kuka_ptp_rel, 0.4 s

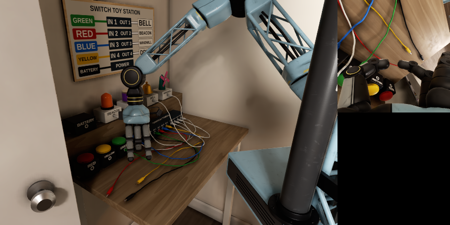R joints -14 43 49 108 -29 51 -104, 408 489 96, -19 0 -98, -98 -2 19, 19, tips 0 -23 158, 30 123 159, 0 20 160, -30 125 157. Torso joints 438. Base. Camera -346 504 528, 92 -17 -35, -18 -98 0

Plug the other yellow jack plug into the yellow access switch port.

PTP_REL {A1 -1.56, A2 -0.52, A3 2.17, A4 2.81, A5 -5.35, A6 0.01, A7 -7.62}
GRIP(19.0)
